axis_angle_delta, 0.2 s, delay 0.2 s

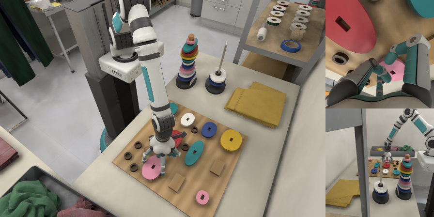R 480 -284 27, 0 -5 -100, 1 -100 5, 112, tips 0 28 100, 26 -8 108, 49 67 146, -49 66 146, -26 -8 108. Base. Camera 719 -626 842, -37 54 -76, 83 56 0

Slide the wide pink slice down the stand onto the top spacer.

position: 0.0 0.0 0.5; gripper: 9.2; thumb: 0.0 0.0 -0.1; index: -0.1 0.0 0.1; middle: -0.7 -0.6 0.0; ring: 1.0 -0.7 0.1; little: 0.1 0.1 0.0
base: 0.0 0.0 0.0
